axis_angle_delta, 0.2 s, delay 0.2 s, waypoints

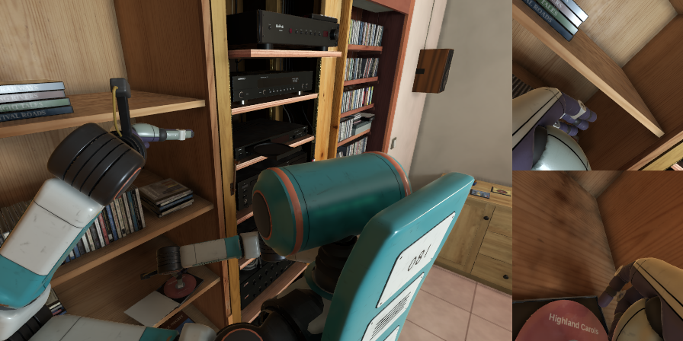R 595 100 17, 5 -17 -98, 93 -35 11, 24, tips 16 17 107, 19 76 109, 7 36 87, -8 31 78, -18 32 70. L 327 164 614, 42 -90 -14, -90 -43 7, 93, tips 15 10 122, 21 -103 119, 4 -105 123, -13 -106 119, -28 -102 98. Camera -184 314 740, 75 -54 -38, -59 -81 -1

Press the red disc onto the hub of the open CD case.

right position: 0.0 -0.1 1.2; rotation: 1.00 0.00 0.08 4.3; gripper: 2.6; thumb: 0.0 0.0 0.0; index: -0.3 0.4 -0.4; middle: -0.1 0.0 0.0; ring: -0.1 0.0 0.0; little: 0.0 0.0 0.1
left position: 0.0 -0.1 0.0
